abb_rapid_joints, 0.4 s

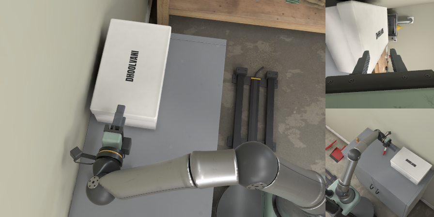R joints 2 36 15 82 102 -96 30, 619 -136 170, -2 -96 -29, -1 -29 96, 44. Torso joints 523. Camera 469 184 1133, 4 -35 -94, -99 -13 1
MoveAbsJ [2.2,35.7,14.9,81.7,102.2,-95.6,29.7], vmax, fine, tool0;
g_MoveTo 44.1;
Set_torso [523.0];

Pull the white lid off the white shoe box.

MoveAbsJ [10.7,19.8,17.9,97.2,102.9,-77.1,24.0], vmax, fine, tool0;
